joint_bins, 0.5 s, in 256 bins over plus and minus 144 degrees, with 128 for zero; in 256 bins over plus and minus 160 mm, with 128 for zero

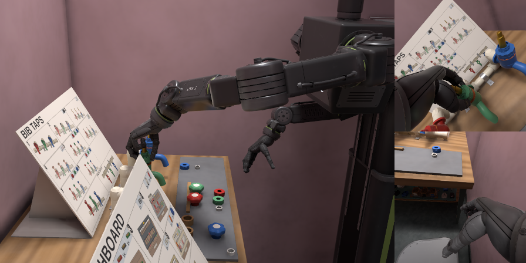R joints -54 3 10 135 24 -54 30, 207 -198 -25, -3 54 -84, 84 -44 -31, 81, tips 13 -10 103, 18 89 104, 3 90 105, -11 90 102, -24 88 86. L joints 85 25 -104 88 51 -53 65, 599 41 128, 0 0 -100, -96 27 0, 27, tips 12 -18 104, 21 -58 105, 5 -58 105, -9 -36 47, -18 -35 42. Torso joints 761. Camera 573 1100 570, -11 -94 -33, -99 10 3

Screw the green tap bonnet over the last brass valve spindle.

128 128 128 128 128 128 128 255 128 128 128 128 128 128 128 128 128 128 128 128 128 128 128 124 128 135 113 173 134 47 39 128 126 126 128 130 127 128 130 127 128 128 128 128 128 128 127
